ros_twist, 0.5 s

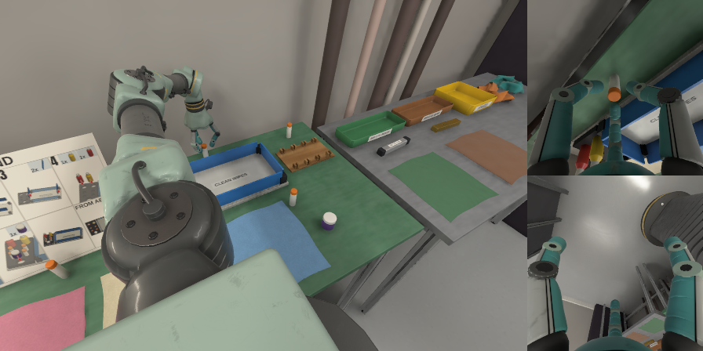R 265 -536 341, 0 0 -100, 0 100 0, 142, tips 0 -82 147, 71 41 147, -71 41 147. L 201 805 69, 0 0 -100, 96 -27 0, 39, tips 0 27 146, 24 -14 146, -23 -14 147. Base. Head 62 45. Camera 63 74 618, 33 62 -71, 88 -47 0

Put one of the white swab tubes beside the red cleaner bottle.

right_twist: {linear: {x: 0.000, y: 0.000, z: 0.000}, angular: {x: 0.00, y: 0.00, z: 0.00}}
right_gripper: {position: 0.142}
right_thumb: {thumb_x: 0.000, thumb_y: 0.000, thumb_z: 0.000}
right_index: {index_x: 0.000, index_y: 0.000, index_z: 0.000}
right_middle: {middle_x: 0.000, middle_y: 0.000, middle_z: 0.000}
left_twist: {linear: {x: 0.000, y: 0.000, z: 0.000}, angular: {x: 0.00, y: 0.00, z: 0.00}}
left_gripper: {position: 0.027}
left_thumb: {thumb_x: 0.000, thumb_y: -0.015, thumb_z: 0.000}
left_index: {index_x: -0.009, index_y: 0.006, index_z: 0.000}
left_middle: {middle_x: 0.011, middle_y: 0.007, middle_z: 0.000}
cmd_vel: {linear: {x: 0.000, y: 0.000}, angular: {z: 0.000}}
head: {pan: 0.00, tilt: 0.00}
